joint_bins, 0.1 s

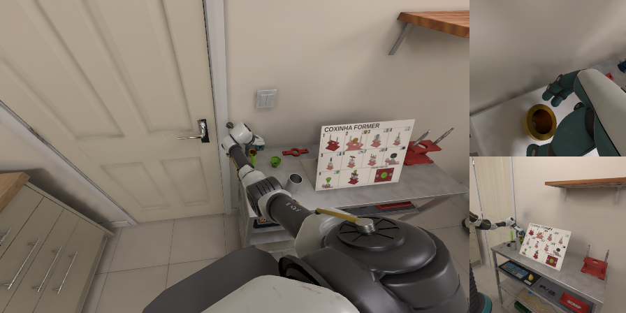R joints 39 8 47 -30 -75 76, 577 -409 42, 0 0 -100, 25 -97 0, 62, tips 15 8 125, 24 85 125, 6 84 125, -10 40 66, -21 39 59. Torso joints 447. Base. Head -27 48. Camera 63 -40 698, 59 -30 -75, -45 -89 0

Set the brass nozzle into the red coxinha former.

128 128 128 128 128 128 143 128 129 128 128 127 128 128 127 128 128 128 128 128 128 128 128 128 128 128 128 128
